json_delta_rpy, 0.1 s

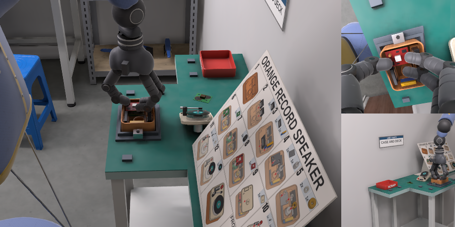R 460 44 842, 0 1 -100, 95 -31 0, 20, tips 0 -22 158, 15 21 160, -15 20 159. Camera 510 -900 1505, 4 81 -59, 100 -5 0

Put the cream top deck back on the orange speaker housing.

{"arm": {"position": {"x": 0.2, "y": 0.0, "z": 4.8}, "grip": 0.15}}
